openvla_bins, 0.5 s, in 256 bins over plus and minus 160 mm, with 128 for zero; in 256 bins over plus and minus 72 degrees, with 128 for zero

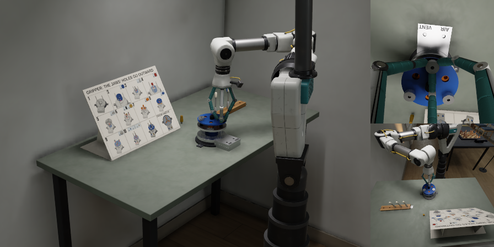R 150 -19 2380, 0 92 40, -90 17 -40, 19, tips 0 -16 198, 14 8 198, -13 8 198. Base. Camera 1043, 1 -92 -40

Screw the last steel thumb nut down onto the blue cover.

128 127 128 128 50 94 38 128 120 130 140 133 131 117 136 131 128 128 128
